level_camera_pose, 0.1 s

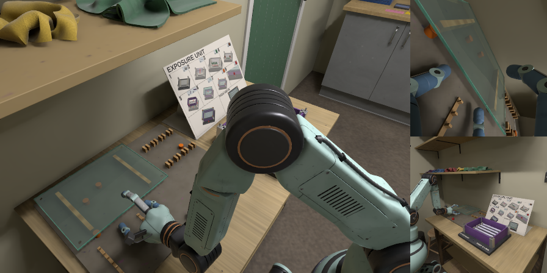R -194 635 413, -76 25 60, 42 -51 75, 88, tips 0 -52 146, 45 26 146, -45 26 147. Base. Camera 690, 1 66 75, 100 -2 0
R452659353424525560542449575088t500500500i500500500m500500500 B500500500

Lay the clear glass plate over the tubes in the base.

R450660353423521561546451574089
